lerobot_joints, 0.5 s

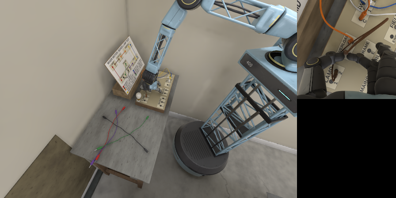R joints 43 78 18 94 90 -40 56, 563 -401 874, -16 -38 -91, -98 18 9, 5, tips 0 -18 158, 30 95 176, 0 10 160, -30 94 177. Torso joints 851. Base. Camera 820 333 1732, -20 -58 -79, -96 26 6
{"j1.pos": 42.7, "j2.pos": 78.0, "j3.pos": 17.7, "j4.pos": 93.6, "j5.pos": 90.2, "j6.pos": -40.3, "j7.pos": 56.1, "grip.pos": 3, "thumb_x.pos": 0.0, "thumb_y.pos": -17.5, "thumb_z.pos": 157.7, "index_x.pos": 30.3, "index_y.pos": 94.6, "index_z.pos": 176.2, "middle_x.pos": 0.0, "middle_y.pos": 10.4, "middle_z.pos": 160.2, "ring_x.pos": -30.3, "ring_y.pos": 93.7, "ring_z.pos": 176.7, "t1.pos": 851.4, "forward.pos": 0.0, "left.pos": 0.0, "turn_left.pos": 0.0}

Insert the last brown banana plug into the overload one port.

{"j1.pos": 57.5, "j2.pos": 79.8, "j3.pos": 26.4, "j4.pos": 89.8, "j5.pos": 114.0, "j6.pos": -31.6, "j7.pos": 21.6, "grip.pos": 0, "thumb_x.pos": 0.0, "thumb_y.pos": -8.5, "thumb_z.pos": 153.6, "index_x.pos": 30.3, "index_y.pos": 94.5, "index_z.pos": 176.3, "middle_x.pos": 0.0, "middle_y.pos": -3.7, "middle_z.pos": 152.5, "ring_x.pos": -30.3, "ring_y.pos": 94.3, "ring_z.pos": 176.0, "t1.pos": 851.0, "forward.pos": 0.0, "left.pos": 0.0, "turn_left.pos": 0.0}
